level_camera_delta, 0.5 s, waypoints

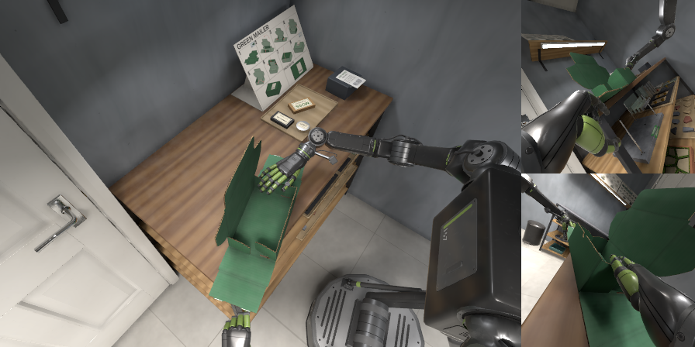R 83 900 564, -28 89 -36, -71 -45 -54, 28, tips 51 105 74, 27 143 97, 4 153 102, -18 145 97, -40 124 81. L -41 949 147, 6 66 75, -4 75 -66, 32, tips 14 -14 124, 15 -79 126, 7 -44 74, -10 -40 66, -21 -39 59. Base. Camera 1770, 0 82 58, 100 0 0

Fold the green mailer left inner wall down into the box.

R503518498502499496501t498498504i500500500m500500500r498491509l501501500 L497439525500510500499t500500500i500500500m499500500r500500500l500500500
